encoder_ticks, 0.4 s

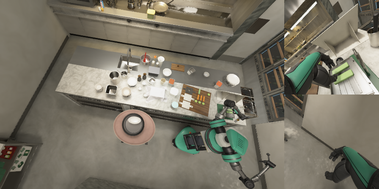R joints 55 73 -31 117 60 -95 53, 461 -361 274, -1 0 -100, 92 -39 -1, 43, tips 15 18 124, 24 76 125, 6 76 125, -10 41 66, -21 39 60. L joints -46 136 39 112 73 -92 129, 474 332 193, 7 17 -98, -31 -93 -18, 26, tips 15 -27 124, 24 -67 126, 7 -67 125, -10 -41 59, -22 -40 53. Torso joints 371. Base. Camera -1089 191 1925, 12 35 -93, 98 -19 5
2670,2879,1700,3378,2726,961,2648,43,15,18,124,24,76,125,6,76,125,-10,41,66,-21,39,60,1524,3591,2488,3319,2875,1003,3518,26,15,-27,124,24,-67,126,7,-67,125,-10,-41,59,-22,-40,53,371,0,0,2048

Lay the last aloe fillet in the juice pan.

2671,2877,1699,3378,2725,960,2649,43,15,18,125,24,75,125,6,76,125,-10,40,65,-21,39,60,1642,3542,2490,3271,2931,931,3400,31,15,-24,124,24,-70,126,7,-70,125,-10,-41,63,-22,-40,57,371,0,0,2048
